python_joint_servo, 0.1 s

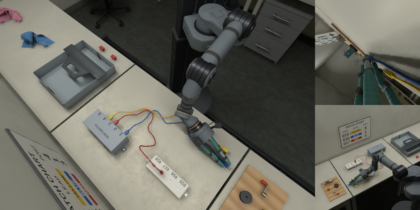R joints -19 69 88 84 73 81 -105, 675 -87 27, 82 47 -34, -30 -17 -94, 27. Torso joints 753. Base. Camera 778 -408 899, -47 8 -88, 21 98 -2
arm.servo_j([-0.327, 1.213, 1.540, 1.460, 1.278, 1.420, -1.826])
arm.gripper.move(0.027)
torso.move(0.753)
base.move(0.000, 0.000, 0.000)

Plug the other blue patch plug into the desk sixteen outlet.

arm.servo_j([-0.328, 1.207, 1.557, 1.446, 1.295, 1.417, -1.828])
arm.gripper.move(0.009)
